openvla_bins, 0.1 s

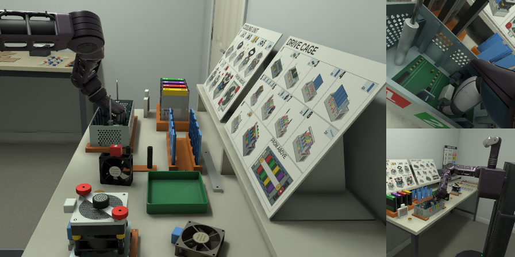R -273 -6 1143, -7 92 38, 99 3 11, 26, tips 13 13 105, 13 66 105, 5 36 62, -9 34 55, -19 34 49. Base. Camera 458, 6 -93 -37

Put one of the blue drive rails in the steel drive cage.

129 119 124 128 128 128 84 128 128 128 128 128 128 128 128 128 128 128 128 128 128 128 128 128 128
